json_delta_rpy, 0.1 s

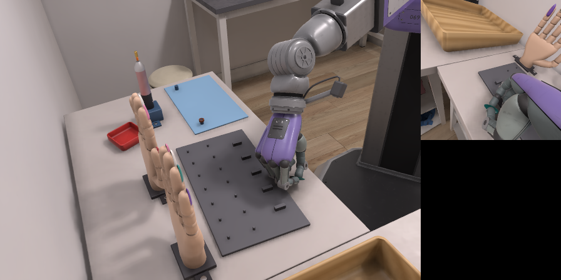R 645 -133 806, -6 27 -96, 99 -9 -9, 0, tips 17 39 104, 19 55 103, 7 34 77, -8 29 70, -17 30 62. Base. Camera 1126 35 1312, -64 -47 -61, -52 85 -11

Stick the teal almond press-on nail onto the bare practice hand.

{}
